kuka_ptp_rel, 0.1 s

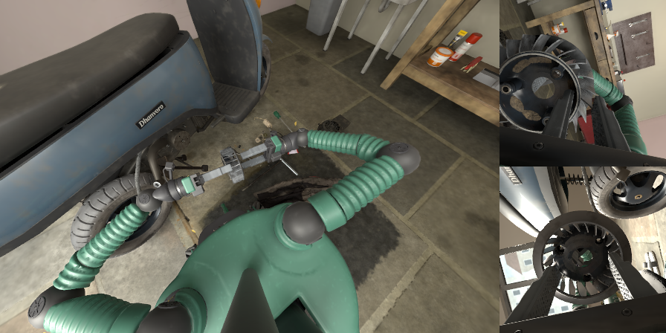R joints 100 74 64 121 15 67 -33, 351 -201 500, 18 98 0, 0 0 -100, 67. L joints 54 102 87 129 -21 26 -19, 338 -124 547, -17 -98 1, -49 9 87, 26. Torso joints 89. Camera 84 -38 1056, 38 -26 -89, -58 -82 0

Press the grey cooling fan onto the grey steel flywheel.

R: PTP_REL {A1 -0.67, A2 0.10, A3 0.07, A4 0.10, A5 0.08, A6 -0.30, A7 0.10}
L: GRIP(0.3)
